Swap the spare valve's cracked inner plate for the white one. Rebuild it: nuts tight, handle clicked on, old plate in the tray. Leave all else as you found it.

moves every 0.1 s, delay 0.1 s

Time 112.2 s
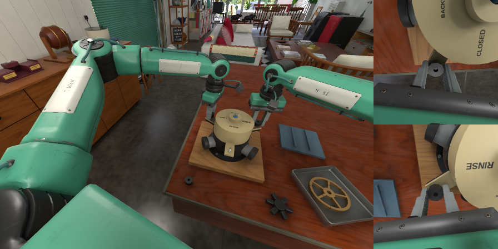C542 R570603366501600500404501527029e614543283 L523602380500600500440500420029e433535360

R500499497500555501500 L501498498501555499500e502507502
R499499497500555500500 L501498498501555499500
R499499497499555500500 L501498498501555499500e502508502
R499499497499555501500 L501498498501555499500
R499500497499555501500 L501498498501555499500e501505501
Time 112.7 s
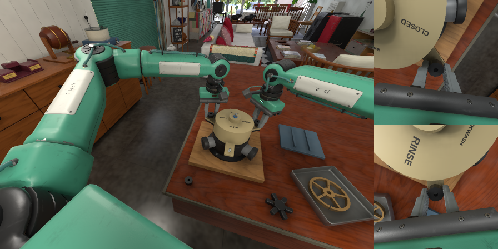C542 R570603366500600500475500597029e614540283 L523602381499600500401499511029e432539361

R499500497499551500500 L501498498500552499500
R499499497499532500500 L501498498500532499500
L500498498500511499500
L500498498500502499500
hold
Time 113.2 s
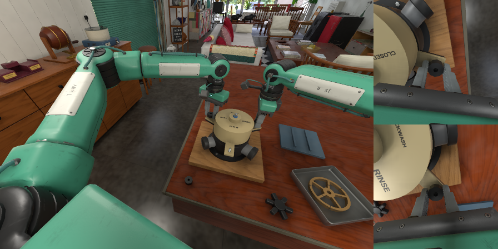C542 R570603366500600500534500594028e613538283 L523602381500600500424500565029e432541361

hold
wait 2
R499499498499500500510 L500498498500500499510
L500498498500500499509
hold
hold
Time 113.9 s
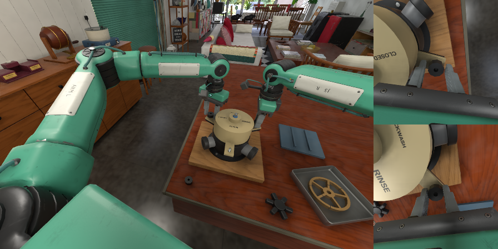C542 R570603366500600500534500594028e613538283 L523601381500600500425500566038e432541361

hold
hold
R500500498500487500500 L501500499500487500500
R500500498501465500500e500504501 L501499499500465500500e504496500
R501499499501450500500 L500499498500451500500
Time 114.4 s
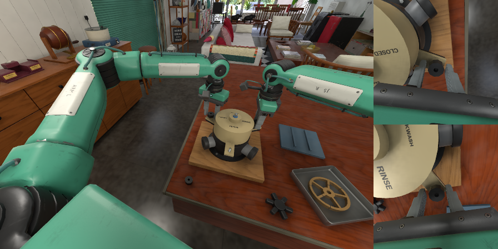C542 R570603366500600500519500598038e613538283 L523602381501600500415501553038e432541361

R501498499500446500500 L500498498500446500500e503493499
R500499499500445500500 L500499499499445500500
R500499499501445500500 L500499499499445500500
R500499498501445500500 L500499499500445500500e504494499
R500499498500445500500 L500499499500445500500
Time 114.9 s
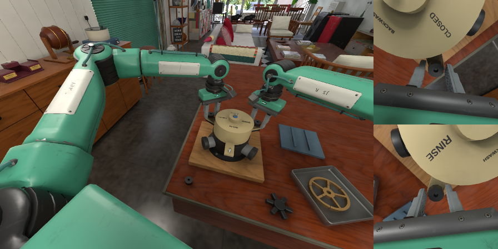C542 R570603366500600500426500568038e614541283 L523602381501600500410500456038e432538361

R501499499500445500500 L500498498500445500500e505494499
R500499499501445500500 L500499498499445500500
R500499499501445500500 L500499499499445500500e505493499
R500499499501445500500 L500499499500444500500
R500499498501445500500 L500498499500445500500e505494499
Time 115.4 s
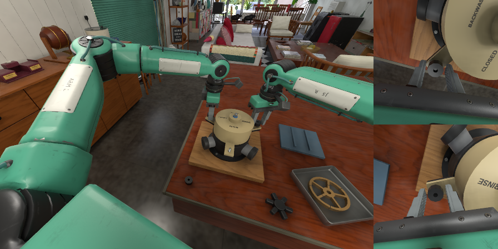C542 R570603366500600500404500471038e615544284 L523602381500600500493500400038e433534360

R501499498500445500500 L500499498499445500500
R501499499500445500500 L500499499500445500500e506492498
R500499499501445500500e498503503 L500499499500446500500
R500499499501445500500 L500498498500445500500
R500499498501445500500 L500499498499445500500e505493498
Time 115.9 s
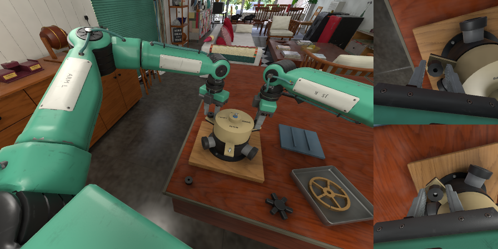C542 R570603366500600500477500403038e615547284 L523602381500600500583500444038e434529358

R500500498500445500500 L500500499499445500500
R500499499500445500500 L500499499500445500500e506492498
R500499499501445500500 L500499499500445500500
R500499499501445500500 L500498499500445500500e506491497
R500499499501445499500 L500499498500445500500
